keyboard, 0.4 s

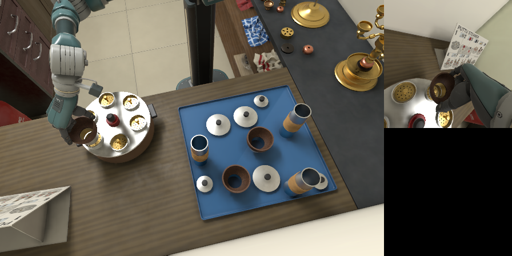R -373 624 299, 0 100 1, -56 1 -83, 59, tips 15 -4 125, 15 96 126, 7 45 63, -10 42 56, -22 42 51. Base. Camera 811, -5 90 43, 100 5 0

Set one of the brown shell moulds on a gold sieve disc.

> d1 f13 x15
